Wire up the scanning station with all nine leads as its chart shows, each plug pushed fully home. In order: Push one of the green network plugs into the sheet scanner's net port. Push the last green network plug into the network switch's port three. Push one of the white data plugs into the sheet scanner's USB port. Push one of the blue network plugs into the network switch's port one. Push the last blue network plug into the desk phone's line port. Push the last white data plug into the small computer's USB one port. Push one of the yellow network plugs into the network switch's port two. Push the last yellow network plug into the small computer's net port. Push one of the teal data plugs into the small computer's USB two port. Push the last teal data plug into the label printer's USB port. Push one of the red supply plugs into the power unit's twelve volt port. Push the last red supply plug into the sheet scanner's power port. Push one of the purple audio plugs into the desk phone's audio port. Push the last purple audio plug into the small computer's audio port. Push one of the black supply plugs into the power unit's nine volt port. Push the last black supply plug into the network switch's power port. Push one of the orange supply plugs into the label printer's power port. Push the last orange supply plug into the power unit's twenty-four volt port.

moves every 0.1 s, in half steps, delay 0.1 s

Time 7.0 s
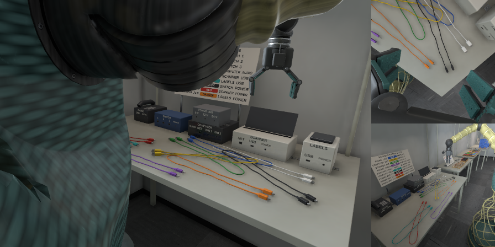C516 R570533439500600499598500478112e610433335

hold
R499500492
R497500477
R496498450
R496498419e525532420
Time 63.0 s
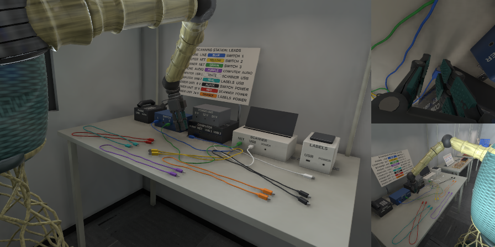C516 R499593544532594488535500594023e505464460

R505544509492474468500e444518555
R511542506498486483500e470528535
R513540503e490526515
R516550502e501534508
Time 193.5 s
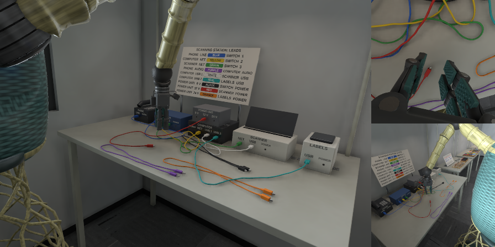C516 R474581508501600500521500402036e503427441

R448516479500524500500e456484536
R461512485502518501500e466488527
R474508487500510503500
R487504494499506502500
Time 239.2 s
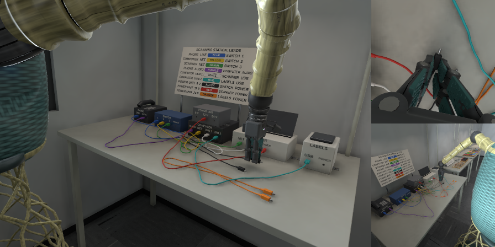C516 R568596462500600500436500423011e538460376

hold
R499492502
R498480499
R498458499e495482481
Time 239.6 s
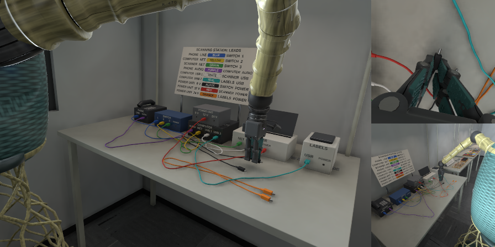C516 R568595462500600500436500423011e538459376

R499430502e492472471
R493412505500492500500e488462470
R486404512500478500500e486460473
R473420522497460500500e488470486
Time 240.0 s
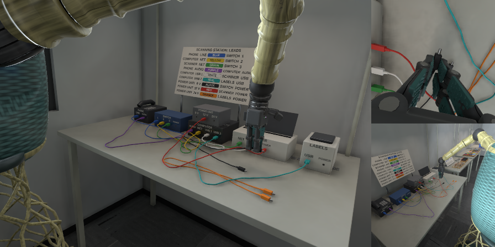C516 R568582463500600501438501422011e536453370

R464448533497442500500e495484503
R456476539498432499500e500496516
R455492541500428500500e502504520
R453496540500428500500e503506522
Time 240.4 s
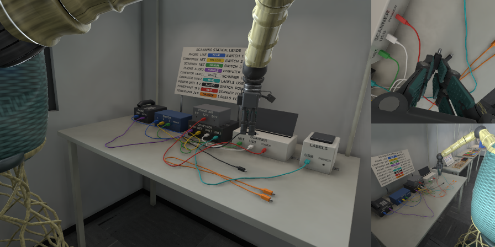C516 R560570469501600500473500404011e535449370

R452500541500430500500e503508525
R445500546500430500500e502506532
R436498554500430500500e500504541
R422498563500434500500e498500554
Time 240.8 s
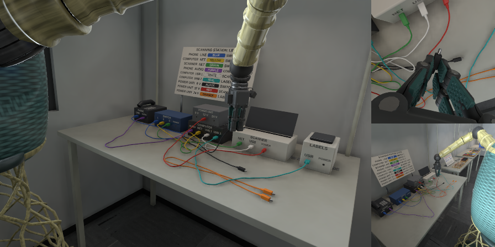C516 R550570478500600500526500403011e535450376

R411500570500442500500e493496566
R407500575500454500500e490494574
R405500575502466501500e487494577
R406498573502476501500e483492579
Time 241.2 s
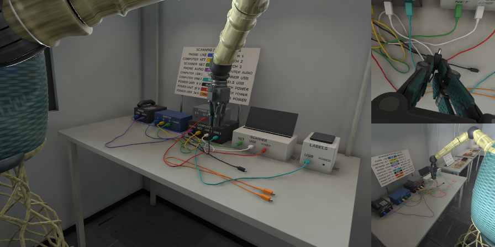C516 R532570492501600500564499423011e534450390

R404498572502484501500e480494583
R409500573500488500500e477496584
R415502575500488500500e474498584
R432506576502490501500e475510583
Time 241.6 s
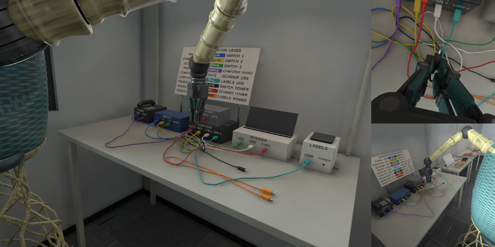C516 R513569508501600500575499434011e529448408

R456512575502492501500e479518575
R485516570502494501500e484524562
R513518561e491532547
R529518551
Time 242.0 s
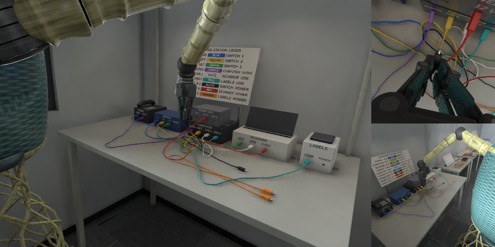C516 R503572524500600500579499439011e525451425

R530516542
R527514534
R518508522
R510504513
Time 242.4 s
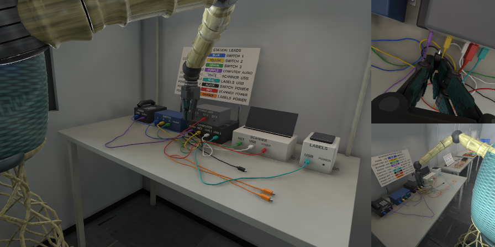C516 R509576534500600500579500439011e523457432

hold
hold
hold
hold
hold
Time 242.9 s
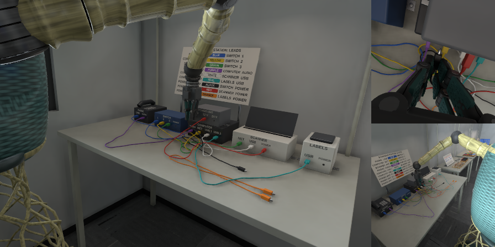C516 R510576536500600500579500439011e523458433

R501500498
hold
hold
hold
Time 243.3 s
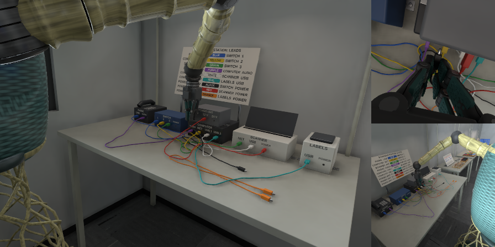C516 R510576535500600500579500439011e523458433

R499500504
R501500506
R502500507
R505500509
R507500511
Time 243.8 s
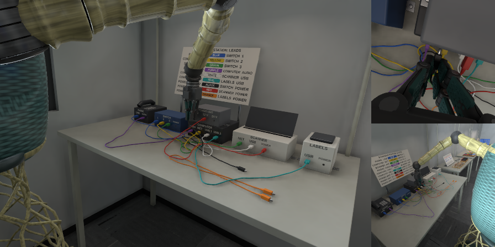C516 R510576537500600500579500439011e523458434

R507500511e502510501
R508498509
R511500512
R512500514
